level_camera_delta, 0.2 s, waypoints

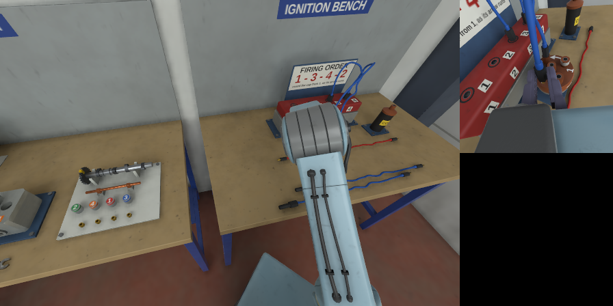R 400 471 602, 72 26 64, 66 -1 -75, 15. Base. Camera 631, 0 76 65, 100 0 0

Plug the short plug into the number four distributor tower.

R513503526497496500485 B500500500
